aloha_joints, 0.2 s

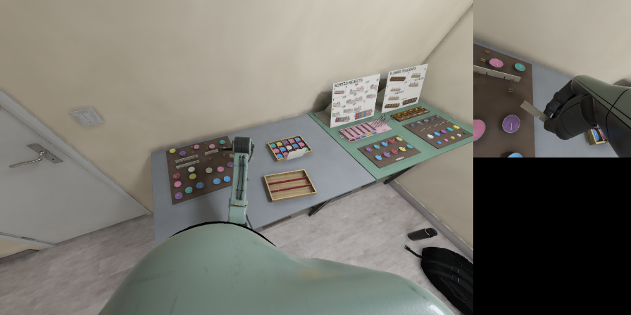R joints 25 17 109 -4 -88 5, 612 -242 941, 1 -1 -100, 86 -51 2, 0, tips 20 47 148, 31 63 150, 9 64 149, -14 51 68. Torso joints 662. Base. Head -20 52. Camera 101 -26 1635, 58 -21 -79, -34 -94 0
[0.436, 0.301, 1.897, -0.067, -1.535, 0.080, 0.00, 0.020, 0.047, 0.148, 0.031, 0.063, 0.150, 0.009, 0.064, 0.149, -0.014, 0.051, 0.068, 0.662, 0.000, 0.000, 0.000, -0.350, 0.906]

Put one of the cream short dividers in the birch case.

[0.488, 0.275, 1.932, -0.138, -1.551, 0.158, 0.00, 0.021, 0.062, 0.143, 0.029, 0.056, 0.147, 0.007, 0.057, 0.146, -0.014, 0.052, 0.068, 0.661, 0.000, 0.000, 0.000, -0.348, 0.907]
